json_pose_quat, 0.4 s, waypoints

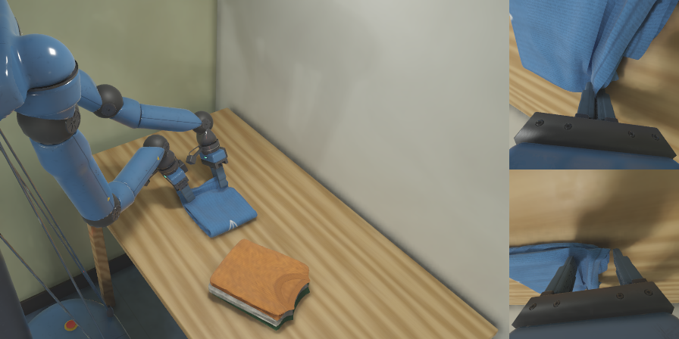R 508 12 832, 36 -9 -93, 0 100 -9, 66. L 639 -14 829, 10 -40 -91, 0 91 -40, 8. Base. Camera -148 -1122 2016, 50 59 -64, 80 -60 6
{"right": {"position": [0.508, 0.012, 0.832], "rotation": [0.182, -0.006, 0.982, -0.046], "gripper": 0.066}, "left": {"position": [0.639, -0.014, 0.829], "rotation": [0.049, -0.008, 0.977, -0.206], "gripper": 0.008}, "base": [0.000, 0.000, 0.000]}

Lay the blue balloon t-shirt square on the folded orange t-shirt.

{"right": {"position": [0.507, 0.013, 0.819], "rotation": [0.183, -0.008, 0.982, -0.054]}, "left": {"rotation": [0.049, -0.008, 0.977, -0.207], "gripper": 0.004}}
